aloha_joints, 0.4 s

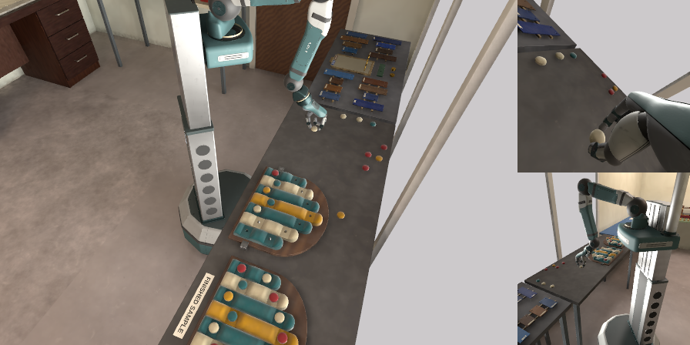R joints 35 67 128 -52 0, 383 -208 85, 0 0 -100, 82 -58 0, 12, tips 15 28 124, 15 67 125, 7 44 71. Torso joints 864. Base. Camera -189 -1177 997, 21 64 -74, 96 -29 2
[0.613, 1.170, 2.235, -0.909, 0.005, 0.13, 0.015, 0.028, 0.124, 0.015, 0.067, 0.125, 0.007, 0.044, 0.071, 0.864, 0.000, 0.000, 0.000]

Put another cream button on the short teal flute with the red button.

[0.910, 1.154, 2.208, -0.864, -0.001, 0.00, 0.015, 0.031, 0.123, 0.015, 0.063, 0.125, 0.007, 0.044, 0.070, 0.864, 0.000, 0.000, 0.000]
